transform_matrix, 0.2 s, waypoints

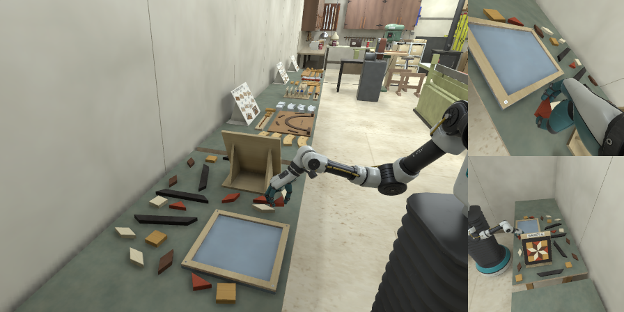R 490 -353 83, -1 0 -100, 96 27 0, 38, tips 15 20 124, 24 72 125, 5 76 126, -10 42 56, -22 42 51. Base. Camera 587 611 745, 8 -90 -43, -99 -10 1
matrix: -0.269 0.963 -0.005 0.490 0.963 0.269 0.004 -0.353 0.005 -0.004 -1.000 0.083; gripper: 0.038; thumb: 0.015 0.020 0.124; index: 0.024 0.072 0.125; middle: 0.005 0.076 0.126; ring: -0.010 0.042 0.056; little: -0.022 0.042 0.051
base: 0.000 0.000 0.000

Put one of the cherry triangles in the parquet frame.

matrix: -0.098 0.995 -0.005 0.512 0.995 0.098 0.005 -0.337 0.006 -0.005 -1.000 0.083; gripper: 0.023; thumb: 0.015 0.028 0.122; index: 0.023 0.071 0.124; middle: 0.006 0.070 0.124; little: -0.021 0.042 0.051
